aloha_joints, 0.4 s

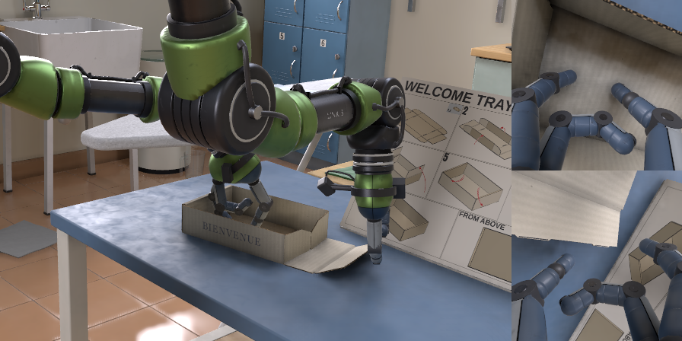R joints 1 8 80 -10 -95 -27, 565 -228 49, 48 14 -87, 75 44 49, 33, tips 0 -34 148, 12 55 147, -12 -22 98. L joints -20 4 78 34 -49 109, 528 22 19, 24 3 -97, 31 -95 5, 13, tips 0 25 147, 12 -31 148, -12 21 91. Torso joints 766. Base. Camera -460 -764 504, 76 58 -30, 62 -78 5
[-0.352, 0.075, 1.356, 0.592, -0.857, 1.896, 0.10, 0.000, 0.025, 0.147, 0.012, -0.031, 0.148, -0.012, 0.021, 0.091, 0.015, 0.144, 1.401, -0.183, -1.662, -0.478, 0.27, 0.000, -0.034, 0.148, 0.012, 0.055, 0.147, -0.012, -0.022, 0.098, 0.766, 0.000, 0.000, 0.000]

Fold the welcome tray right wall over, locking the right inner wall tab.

[-0.355, 0.089, 1.299, 0.598, -0.837, 1.886, 0.19, 0.000, 0.037, 0.149, 0.012, -0.029, 0.149, -0.012, 0.021, 0.091, 0.017, 0.151, 1.385, -0.185, -1.653, -0.477, 0.20, 0.000, -0.026, 0.146, 0.012, 0.055, 0.147, -0.012, -0.022, 0.098, 0.765, 0.000, 0.000, 0.000]
